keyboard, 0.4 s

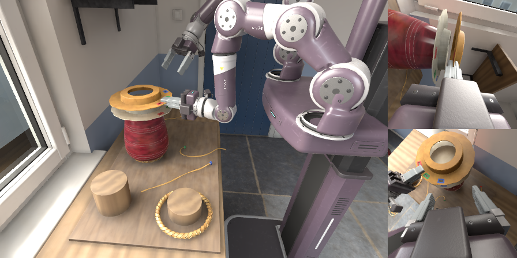R -82 258 884, -48 74 -47, -69 1 72, 94. L -97 328 713, -93 3 37, -2 -100 1, 1. Base. Camera 616, 1 53 85, 100 -2 0

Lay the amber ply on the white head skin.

L> d1 f13 s1 l1 x1
